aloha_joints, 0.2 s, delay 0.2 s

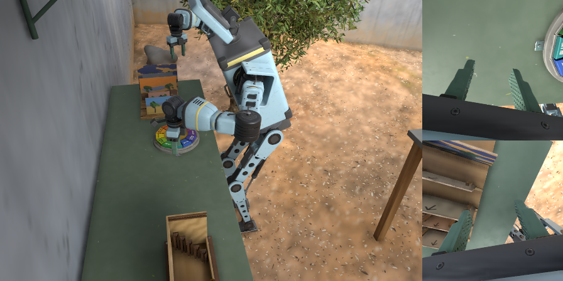R joints 122 77 -76 132 109 -107 119, 331 -337 237, 0 0 -100, -87 -49 1, 62. L joints 122 78 -97 117 -87 91 -159, 407 403 140, 1 0 -100, -30 -95 0, 50. Torso joints 447. Base. Camera 437 1589 1071, -12 -79 -61, -99 16 -1
[2.125, 1.368, -1.689, 2.044, -1.522, 1.591, -2.769, 0.46, 2.132, 1.336, -1.323, 2.299, 1.896, -1.859, 2.078, 0.56, 0.447, 0.000, 0.000, 0.000]

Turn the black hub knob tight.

done
